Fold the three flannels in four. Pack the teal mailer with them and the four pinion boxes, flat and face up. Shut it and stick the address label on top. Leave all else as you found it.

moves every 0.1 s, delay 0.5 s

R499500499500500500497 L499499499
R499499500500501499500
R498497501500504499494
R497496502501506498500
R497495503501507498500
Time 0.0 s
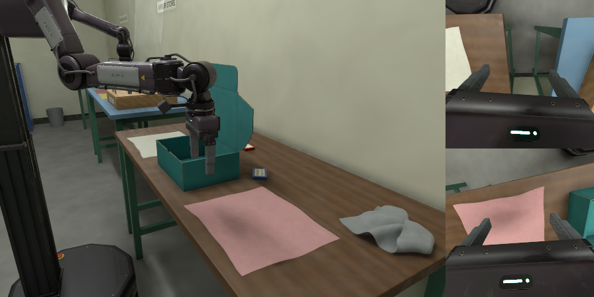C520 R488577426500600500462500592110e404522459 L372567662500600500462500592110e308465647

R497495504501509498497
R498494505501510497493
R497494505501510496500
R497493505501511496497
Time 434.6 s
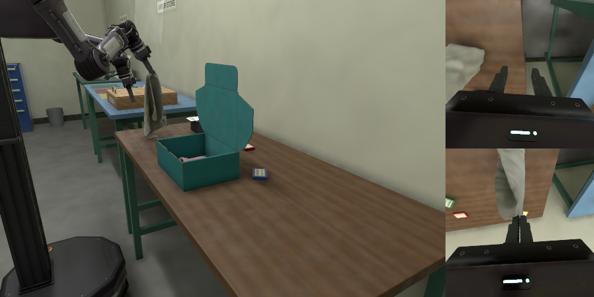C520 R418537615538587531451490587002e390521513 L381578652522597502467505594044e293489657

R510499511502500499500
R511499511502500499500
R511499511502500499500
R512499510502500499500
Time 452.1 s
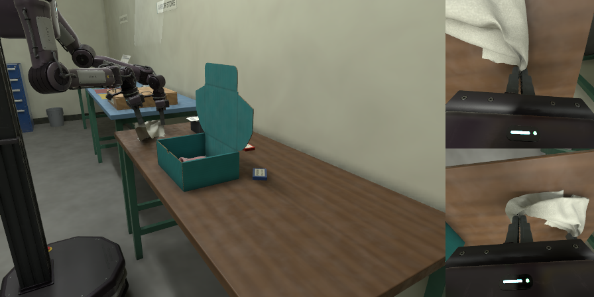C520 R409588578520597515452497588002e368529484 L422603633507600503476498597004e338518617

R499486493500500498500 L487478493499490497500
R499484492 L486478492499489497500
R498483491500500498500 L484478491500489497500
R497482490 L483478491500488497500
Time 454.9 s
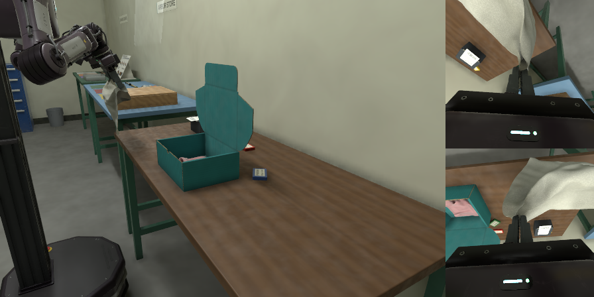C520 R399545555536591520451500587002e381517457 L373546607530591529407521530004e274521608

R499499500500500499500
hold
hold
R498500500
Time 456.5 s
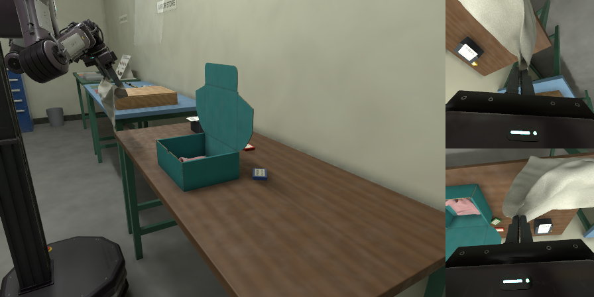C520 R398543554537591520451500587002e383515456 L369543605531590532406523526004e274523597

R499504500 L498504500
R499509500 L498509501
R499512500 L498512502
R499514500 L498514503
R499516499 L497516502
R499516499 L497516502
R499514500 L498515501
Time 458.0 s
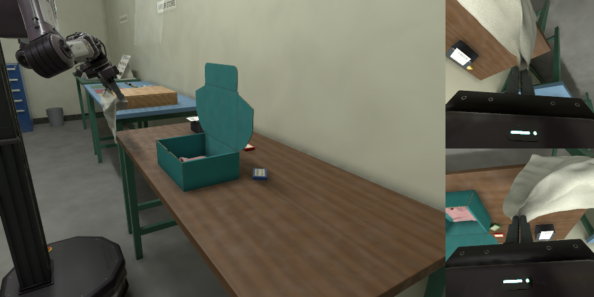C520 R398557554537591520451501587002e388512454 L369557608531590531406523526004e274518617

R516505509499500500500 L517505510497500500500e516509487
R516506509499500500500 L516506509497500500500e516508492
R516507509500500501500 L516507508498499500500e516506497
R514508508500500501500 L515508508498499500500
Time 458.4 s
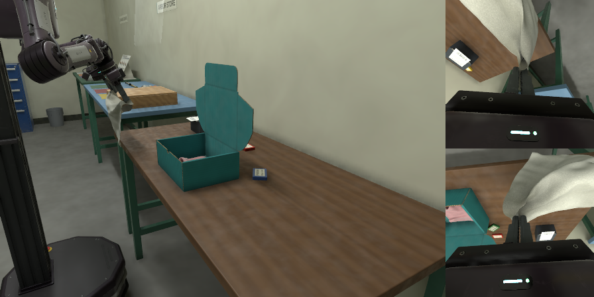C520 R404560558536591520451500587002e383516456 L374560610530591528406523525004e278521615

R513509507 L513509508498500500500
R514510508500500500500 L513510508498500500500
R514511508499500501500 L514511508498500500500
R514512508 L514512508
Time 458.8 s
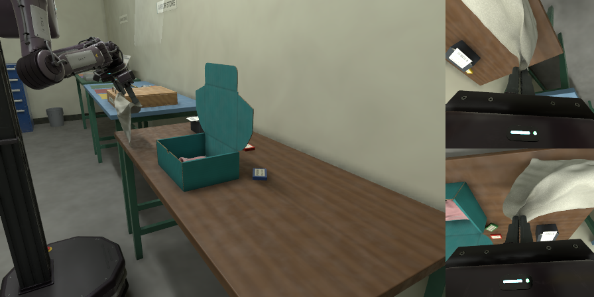C520 R411563562534592519451500587002e375521462 L382563615529592524406524524004e284524610

R514513508 L514513508499500500500
R514514508500500501500 L514514508498500500500
R514514508 L514514508498500500500
R514514508 L514514508498500500500e515496515
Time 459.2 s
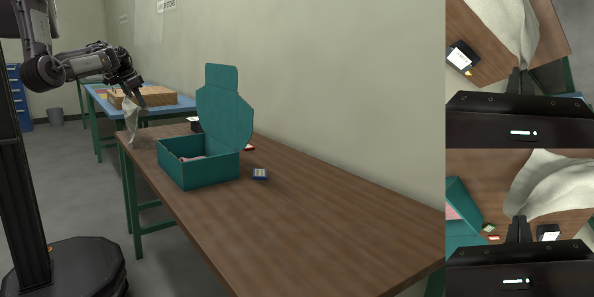C520 R418567565533593518451500587002e372525469 L388567618529593521406524522004e290526612

R515514508500500500500 L514514508498500500500
R515515508500500501500 L515515508498500500500
R515515508 L515515508
R515515508499500501500 L515515508499500500500
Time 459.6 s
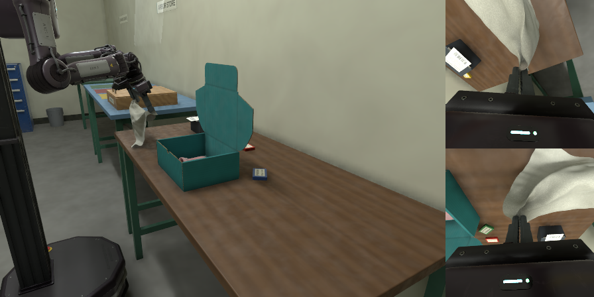C520 R425574569531593517452500587002e372527475 L395574622528594519405524522004e296524619

R515515508 L515515508498500500500
R515516509 L515515508498500501500
R516517509 L515516508
R518518510500500500500 L517517508499500501500
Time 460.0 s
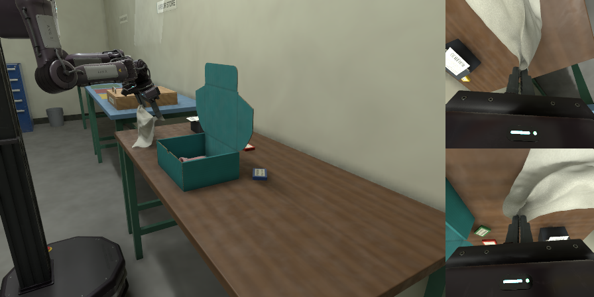C520 R432581573530594517451500587002e374528482 L402581626527595516405524521004e302523624

R519518510500500501500 L518518509499500502500
R520519511 L518519510499500502500
R520520511 L518519510499500501500
R520520511500500500500 L518518510499499501500
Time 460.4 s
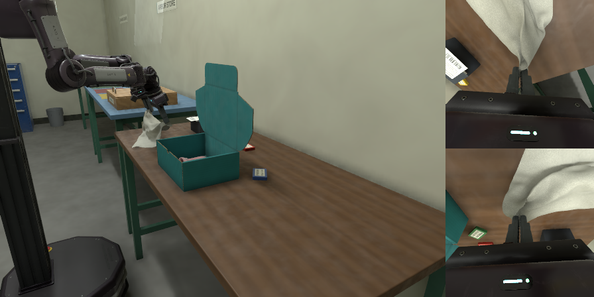C520 R439588578530594516451500587002e378528489 L410588630526595514405523521004e309522626

R519519511 L517518510499499502500
R518518510500500500500 L517518509499500502500
R518517509 L516517508499500501500
R516515508500500501500 L514514507499500501500
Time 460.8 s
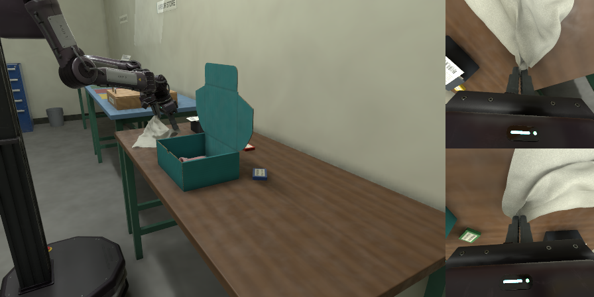C520 R448597582528595516451500587002e384526498 L418597635523596513404520521004e320520626

R514514507 L512512506
R511511506 L510510505500500501500
R508507504 L506508504500500501500
L502503501e524483493
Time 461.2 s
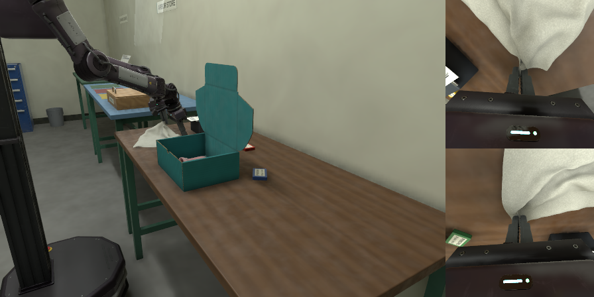C520 R457607588528595515451500587002e391522509 L426606640520597511404518520004e333517625

R498498498 Le513490496
Re503494507
Re503495506
Re502498504
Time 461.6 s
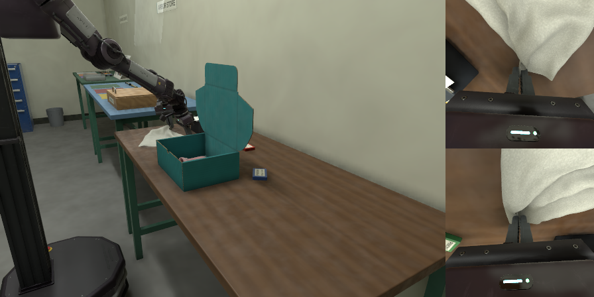C520 R464613591527595515451500587002e398513523 L432612643519598510403516520004e347510621

Re502499503
Re502498504
Re502498504
Re502498504
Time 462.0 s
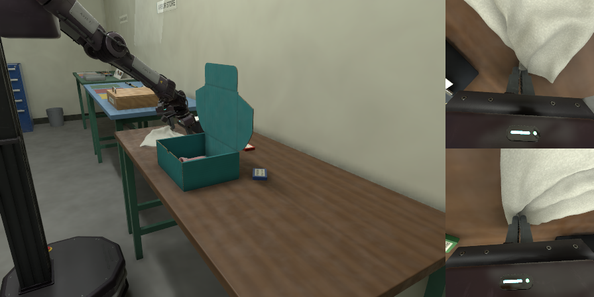C520 R465614592527595515451500587002e400507529 L433613643519598510403516520004e352507620

Re502499503
Re502499503
Re502498504
Re502498504
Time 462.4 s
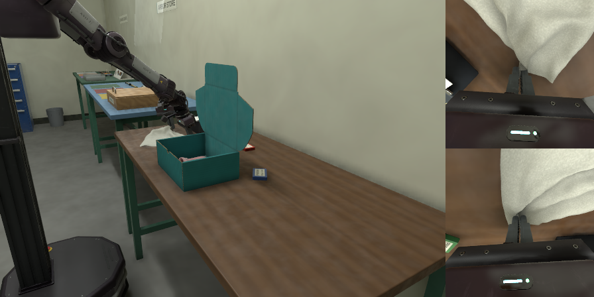C520 R465614592527595515451500587002e400507530 L433613643518598510403516520004e352507620

L498497498500500500510
L498497498500500500506
hold
hold
hold
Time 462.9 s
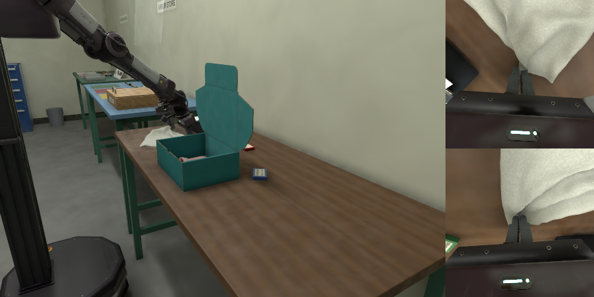C520 R465614592527595515451500587002e400507529 L433613643518598510403516520004e352507620

hold
L497497499500500500511
hold
hold
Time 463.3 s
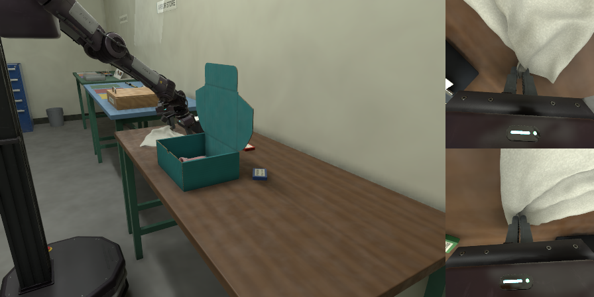C520 R464614591527595515451500587002e400508529 L433613643518598510403516520009e352507620

hold
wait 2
L498497499500500500510
hold
L498495499500500500504
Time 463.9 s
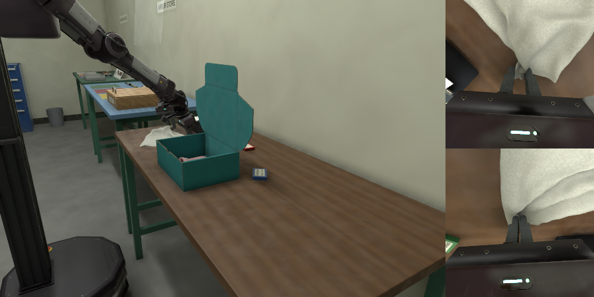C520 R464614592527595515451500587002e400508529 L433613643518598510403516520020e351507620

L498492500
L498488501501500500505
L498485502
L498483503500500500505
L498482503
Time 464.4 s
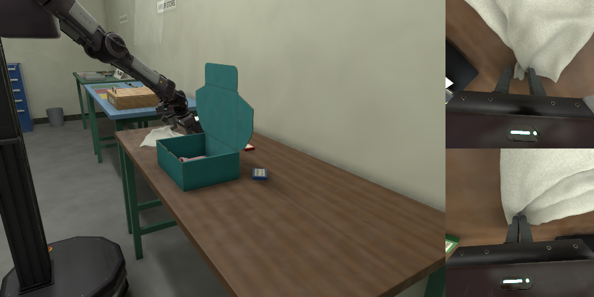C520 R464614592527595515451500587002e400507529 L433613643518598509403516520030e352507620

L498483500
L498483498500502500500
L498481497500504500500
L496481497501506501500
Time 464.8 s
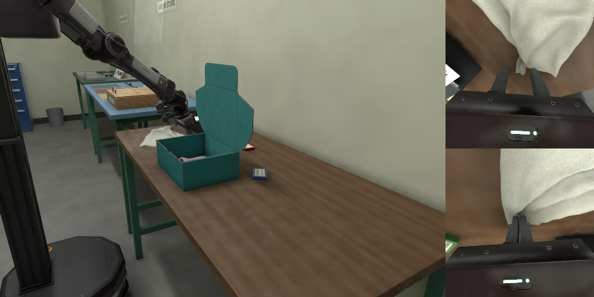C520 R464614592527595515451500587002e400507529 L433608644518598510403516520039e348509622

L495480495501508502500
L495479494501510502500
L495479493501512502500
L494479493501512503500
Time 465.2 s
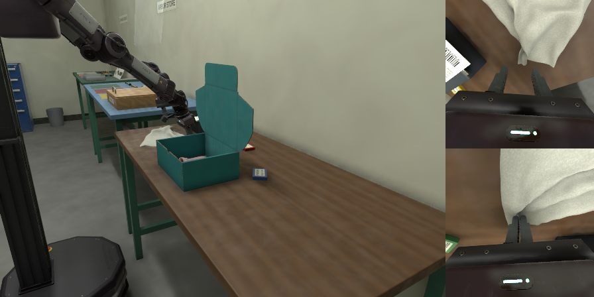C520 R464614592527595515451500587002e400507529 L433601645518598510404516521044e344510625

L494479493501513503500e504494505
L494479492501514503500e505493506
L494480493501513503500
L494481493501512503500
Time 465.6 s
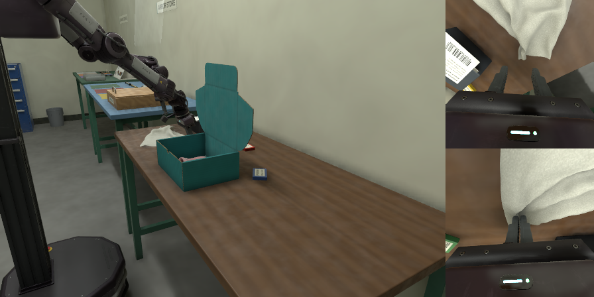C520 R464614592527595515451500587002e400507529 L431593643517598509407514533044e340511628

L494483493501512502500
L495485493501511502500
L495487494501509502500
L497489495501507502500
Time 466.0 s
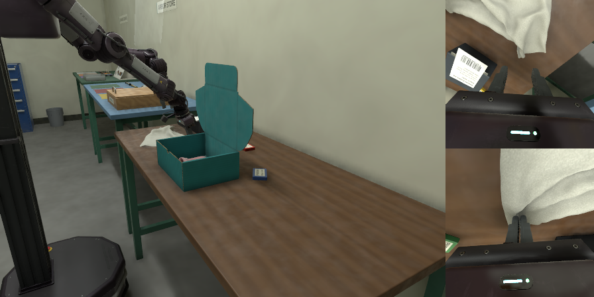C520 R464614592527595515451500587002e400508529 L429584640515599508415509552044e339510630

L498492497500505501500
hold
hold
hold
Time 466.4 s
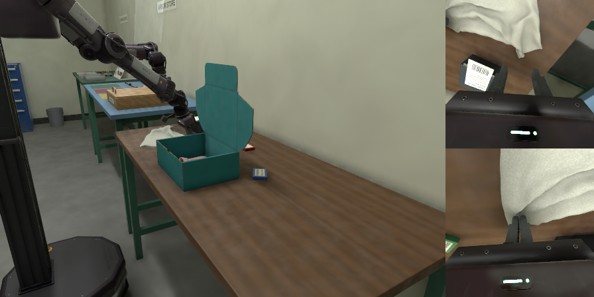C520 R464614592527595515451500587002e400508529 L427576638513599507425505566044e340509631

hold
hold
L499498498
hold
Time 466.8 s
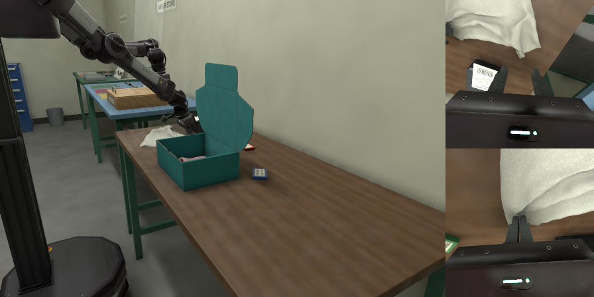C520 R464614592527595515451500587002e400508529 L426573637513599506431504572044e341508631

L499498498
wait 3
L499499498
R497497497 B501500500
R496497496 L498499497 B502501500
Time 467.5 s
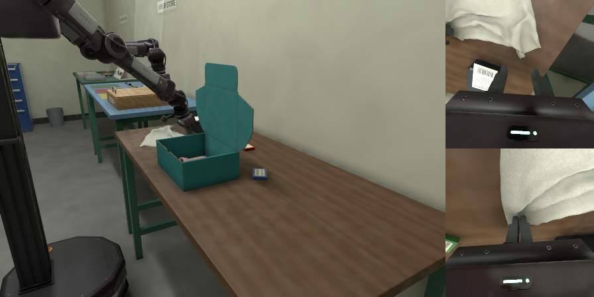C520 R464614592527595515451500587002e400508529 L426573637512599506431504572044e341508631

R496498495 L497499497 B503501500
R496498494 L497499497 B503501500
R496498495 L496499496 B503501500
R495498494 L496499495 B504502500
R495497494 L495499495 B505502500
R495499494 L495499495 B506502500
R495499494 L495499494 B506502500
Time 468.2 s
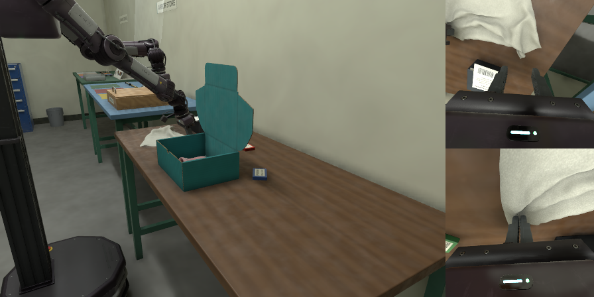C520 R464614591527595515451500587002e399510527 L426573636513599506431504572044e341509631

R495499493 L495499494 B506502500
R494498493 L494499493 B506502500
R493498493 L494499493 B507503500
R493499492 L494499493 B507503500
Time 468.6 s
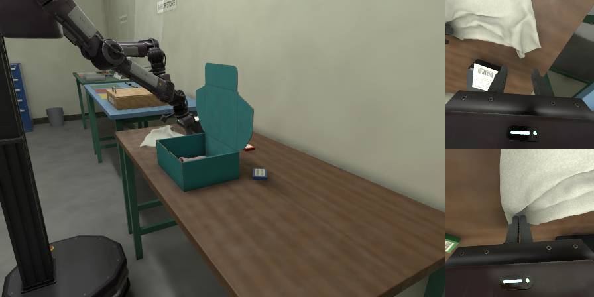C520 R464614591527595515451500587002e399514524 L426573636513599506431504572044e341510632

R494499493 L495499494e501496505 B507502500
R494499493 L495499493e501488515 B508502500
R495499493 L494498493e501487516 B508503500
R494500493 L493499493e500491512 B507503500
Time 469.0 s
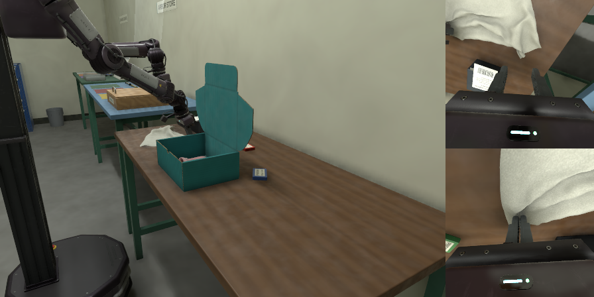C520 R464614591527595515451500587002e398517521 L426573636513599506431504572044e342511634

R494498494 L493499493e501493508 B507503500
R493498493 L493499493e501494507 B507503500
R494499493 L494499494e501495506 B507502499
R495500493 L495499494e501495504 B507502499
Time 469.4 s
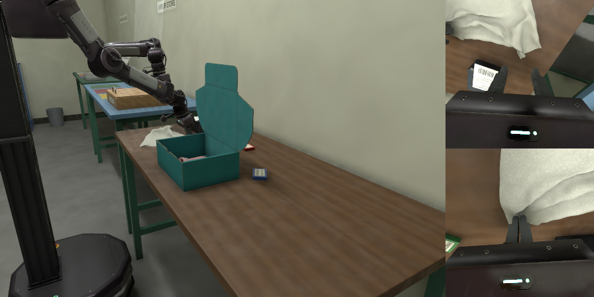C520 R464613591527595515451500587002e398520519 L426573636513599506431504572044e343510639

R496499494 L495499493e502496503 B507502500
R495499494 L495499494e502496503 B506502500
R495499494 L495499495e502497503 B505502500
R496498495 L496498495e502497502 B505502500
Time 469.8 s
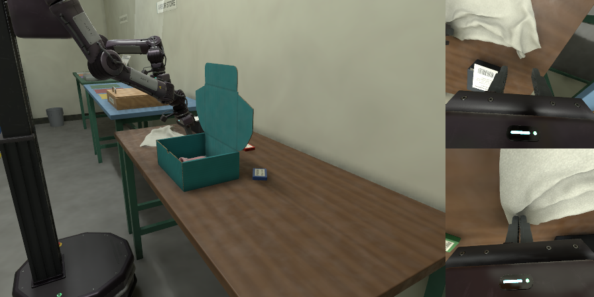C520 R464613591527595515451500587002e398522518 L426573636512599507430504572044e344507646

R495499495 L495499495e502498501 B505502500
R497499496 L496500496e502498501 B504502500
R498500497 L497500497e502498500 B503501500
R498499497 L497499497e502498500 B503501500
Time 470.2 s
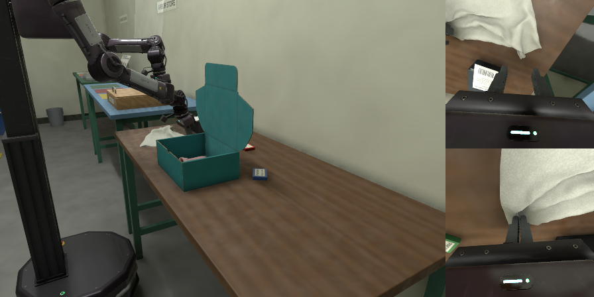C520 R464614591527595515452500587002e399523517 L426573636512599506431504572044e346505650

R497499497
L498499498 B501501500
hold
hold
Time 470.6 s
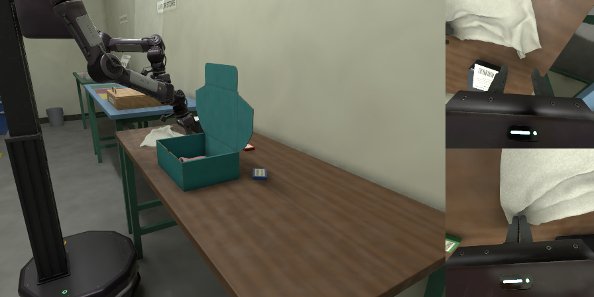C520 R464613591527595515452500587002e399524516 L426573636512599506431504572044e347505653

hold
hold
R499499499500500500510 L499500499500503500500
R499498499500500500518 L499501499501506500500e502495504
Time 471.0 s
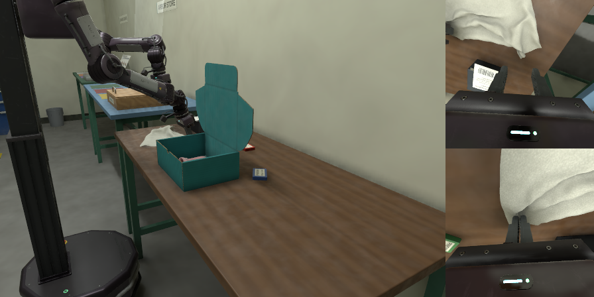C520 R464613591527595515452500587002e399524516 L426573636512599506431504572044e347504655

L498503500501507501500
R499498499500500500528 L498503501501508501500e503493505
R499497499 L498503500500510500500e503490507
R500496499500500500514 L498504500501511500500e503489508
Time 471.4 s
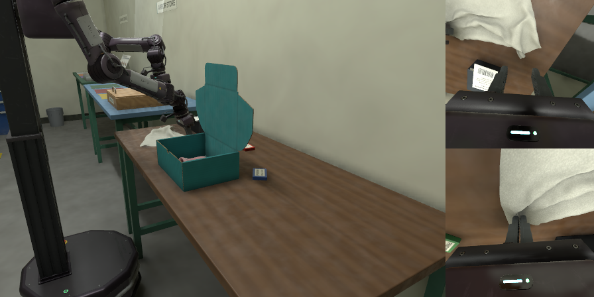C520 R464613591527595515452500587002e399524516 L426573636512599506431504572044e347504655

R499494498 L498505500501512501500
R498491498500500500505 L498505500501513501500
R497487498 L498505499501514501500
R496484498500500500504 L498505499501514501500
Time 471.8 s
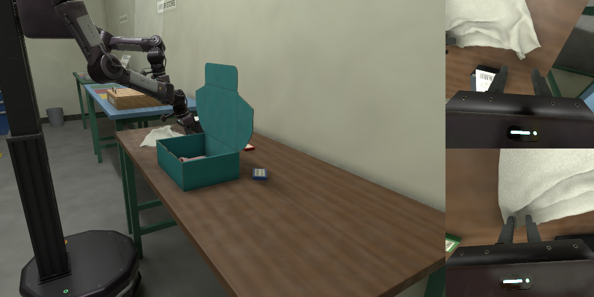C520 R464613591527595515451500587028e399524516 L425575637512599506440502580044e347502656

R495484497 L498506500501515501500
R494484497 L497507500501516501500
R491487496 L497507500501516501500
R488489496500499500500 L498506500501517501500
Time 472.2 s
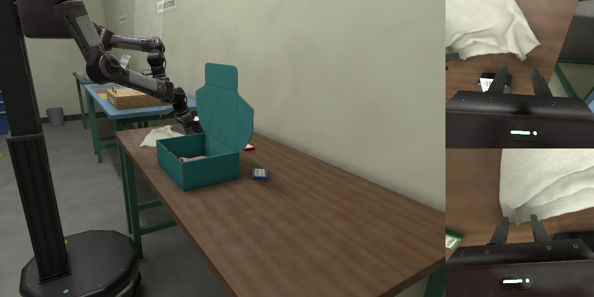C520 R464610591527595515451500587040e398525515 L425577637512599505457501590044e347499659

R483489495499497501500 L498506500501517501500
R479488495498496502500 L498507501502517501500
R475489495497496502500 L497507500502518501500
R472490495497496502500 L497507500501518501500
